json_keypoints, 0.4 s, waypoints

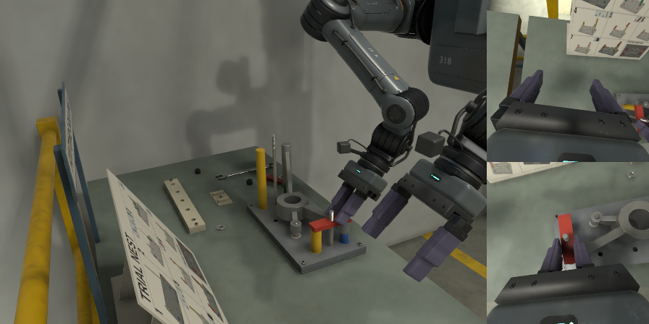R 452 16 97, 66 0 -75, 1 -100 0, 26. L 571 317 242, 66 -9 -74, -13 -99 0, 92. Camera 919 677 587, -32 -86 -40, -92 38 -6
{"right": {"points": [373.2, 15.1, 187.4, 451.9, 38.5, 97.0, 452.1, -7.2, 96.9]}, "left": {"points": [491.2, 327.2, 331.0, 563.3, 261.3, 241.6, 577.9, 372.1, 241.6]}}

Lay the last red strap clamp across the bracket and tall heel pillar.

{"right": {"points": [372.7, 15.2, 193.4, 451.4, 44.5, 102.9, 451.7, -13.2, 102.9]}, "left": {"points": [491.3, 327.1, 331.1, 563.3, 261.3, 241.7, 578.0, 372.0, 241.7]}}
